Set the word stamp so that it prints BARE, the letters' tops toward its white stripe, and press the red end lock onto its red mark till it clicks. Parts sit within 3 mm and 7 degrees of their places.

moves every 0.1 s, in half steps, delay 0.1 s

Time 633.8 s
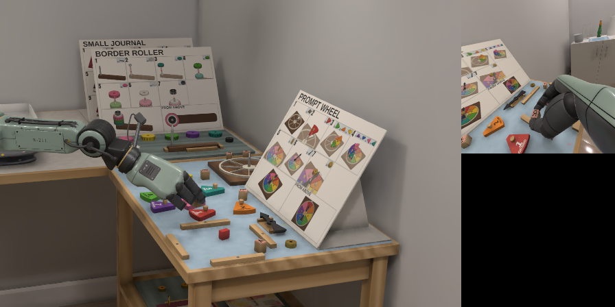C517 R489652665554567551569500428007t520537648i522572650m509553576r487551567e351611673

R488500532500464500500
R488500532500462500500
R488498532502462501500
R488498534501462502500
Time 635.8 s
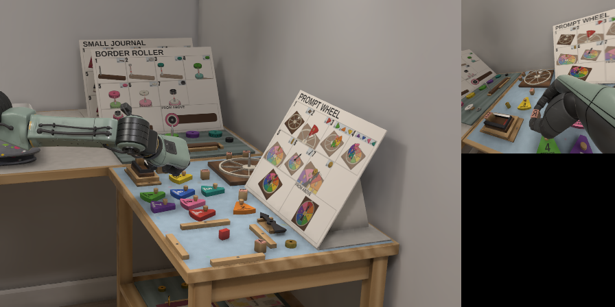C517 R463650721473568569593500537007t520537648i522572650m509554576r487551567e365610673

R456500593
R458504588
R462510580
R471516564
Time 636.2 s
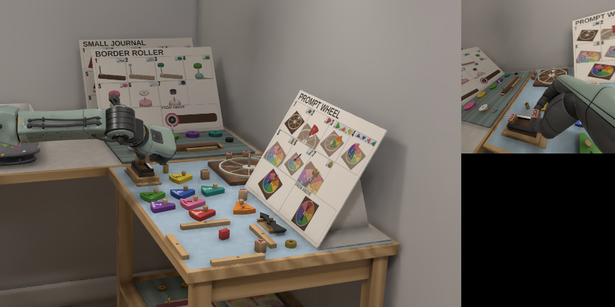C517 R454651741473568568593500537007t520537648i522572650m509554576r487551567e357611675

R482518539
R493516517
hold
hold
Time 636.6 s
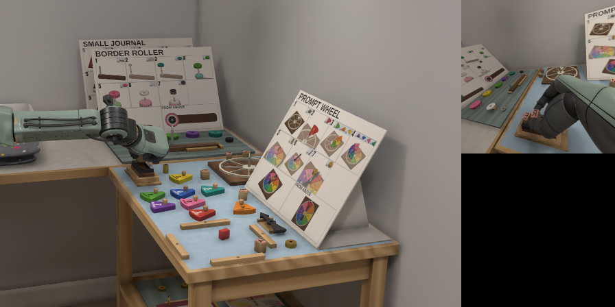C517 R450654748473567569593500537007t520537648i522572650m509554576r487551567e356611675

hold
hold
hold
R499502504500502500500
R497504510499504502500
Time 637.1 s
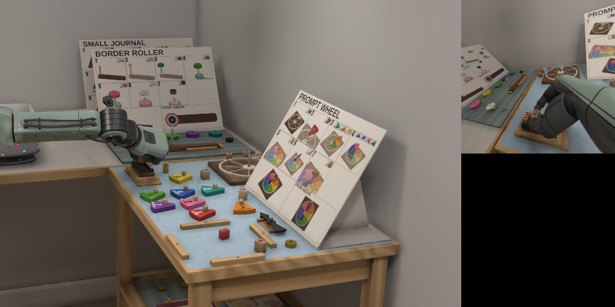C517 R450654748474567569593500536007t520537648i522572650m509554576r487551567e355611675

R497506512499504502500
R497504512500504500500t504518495i502484495
R498502508500504500500
R499502504
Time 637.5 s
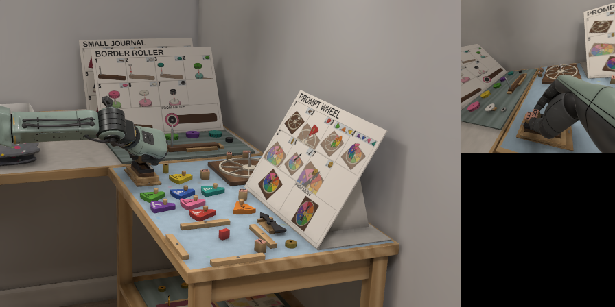C517 R450655751475567570594501533007t521538648i521573650m509554576r487551567e354611675

R499506502
R499508502t502517495i503482494
R500508500
R500510500
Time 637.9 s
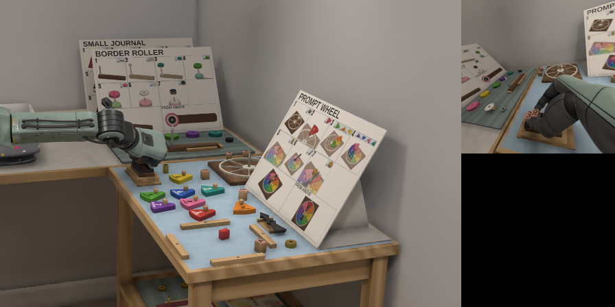C517 R450657751475567570594501533007t522538648i521573650m509554576r487551567e354611675

R500510500
R499506502
R499504504
hold
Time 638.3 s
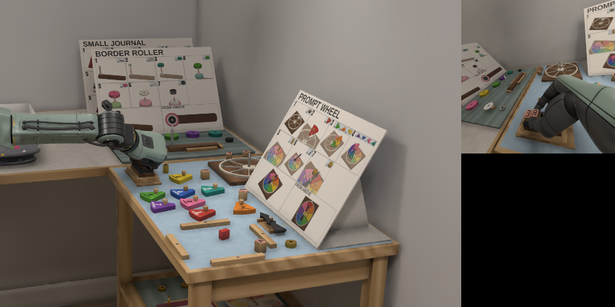C517 R450658751475567570594500533007t522538648i521573650m509554576r487551567e354611675

Rt501517495
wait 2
Rt500509498i501491498
Rt501500500i500499500
Rt500499500i500501500
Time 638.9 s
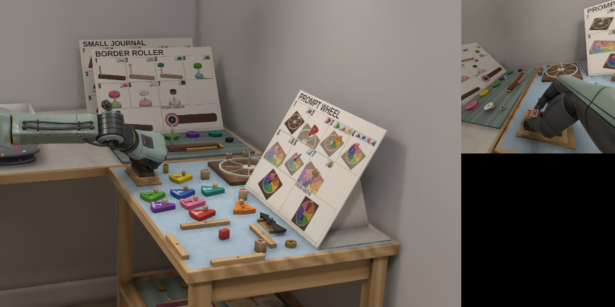C517 R450658751475567570594500533008t521536649i521573650m509554575r487551567e354611675

hold
R499502502i500501500
Rt501500500i500501500
Rt500496500i499505500
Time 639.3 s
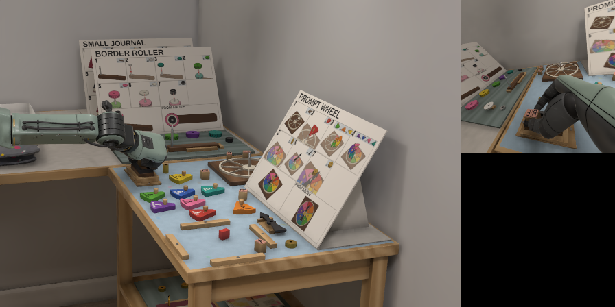C517 R449658752475567570594501533010t521535648i521575650m509554575r487551567e354611675

Ri499505499
Rm500500502r500499502
Rt499500500i500502500m500499507r500498506
Rr500499506
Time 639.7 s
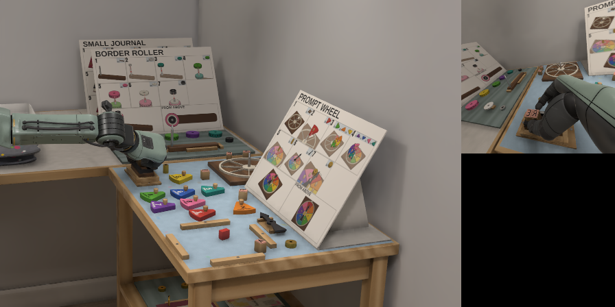C517 R449658752475567570594501533016t521532648i520580650m509554578r487550570e354611675

Rt499501500m499501505r500499507
Rt499500500m499499506r500499506
Rm500499506r500499505
hold
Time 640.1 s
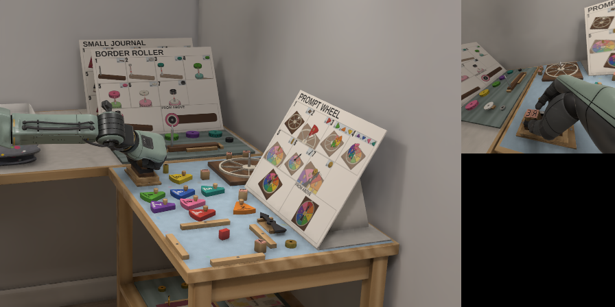C517 R449658752475567570594501533015t520532649i521581650m508552587r487549578e354611675

R500490500i500499500m500500503
R500472500
R511462483494498498500
R531462453487496496500
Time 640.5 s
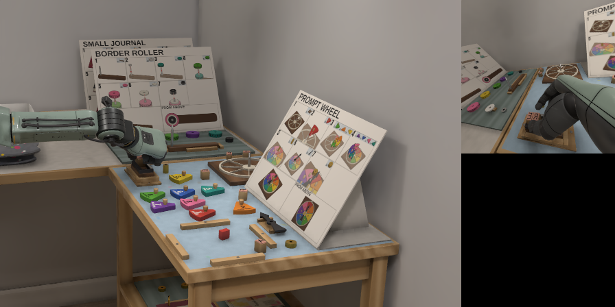C517 R450653750475568569594501533015t520532649i521580650m508552589r487549579e354611675

R546470430481494494500
R552482422478494491500
R555490420474492490500
R553496418472492490500
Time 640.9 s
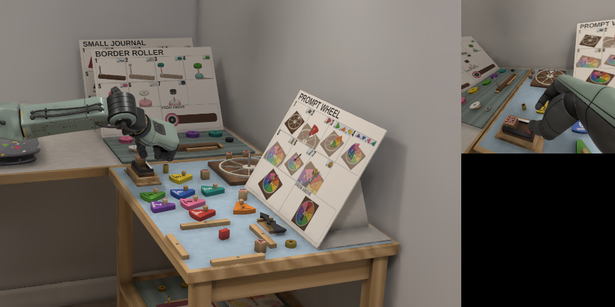C517 R461649733477580556593500537015t520532649i521580650m508552589r487549579e362610675

R553498418470492489500
R553500420469492487500
R554500422467490486500
R551500425467490486500
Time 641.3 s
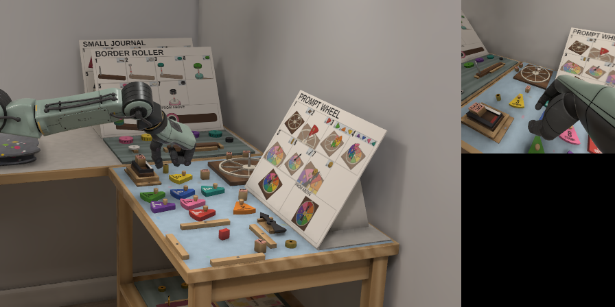C517 R473650715483592535590500543015t520532649i521580650m508552589r487549579e372608674

R549498427467492484500
R546500428467492484500
R546500430467492484500
R546500430468492482500
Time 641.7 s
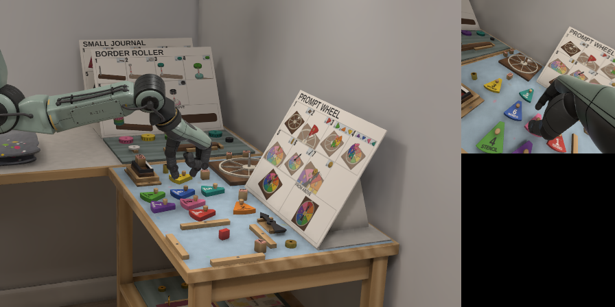C517 R484650698493599511588501548015t520532649i521580650m508552589r487549579e379606673

R546500430470492481500
R543502431470490483500
R544502429470490481500
R544504428470492481500
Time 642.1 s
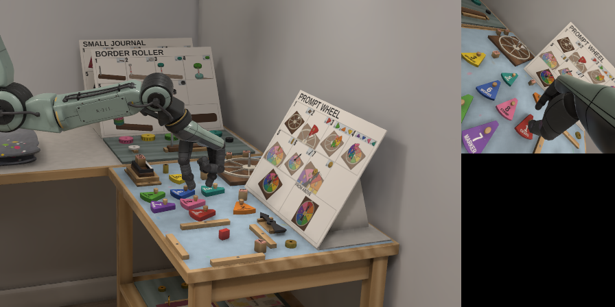C517 R495650681507599489584500554015t520532649i521580650m508552589r487549579e383605671

R545504426470492481500
R547504424471492479500
R550504423471492479500
R549506418473492479500
